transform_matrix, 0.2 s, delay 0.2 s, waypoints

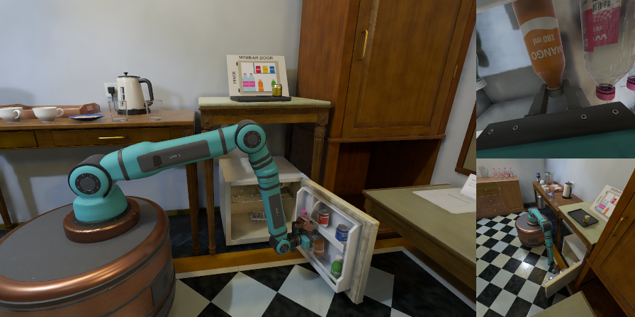R 940 -394 244, 96 -30 0, 30 96 0, 29. Base. Camera 18 -961 967, 56 77 -31, 81 -59 0
matrix: 0.002 0.296 0.955 0.940 -0.002 0.955 -0.296 -0.394 -1.000 -0.001 0.003 0.244; gripper: 0.029
base: 0.000 0.000 0.000

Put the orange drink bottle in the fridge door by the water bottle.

matrix: -0.049 0.295 0.954 0.943 0.010 0.955 -0.295 -0.396 -0.999 -0.005 -0.050 0.216; gripper: 0.025
base: 0.000 0.001 0.000
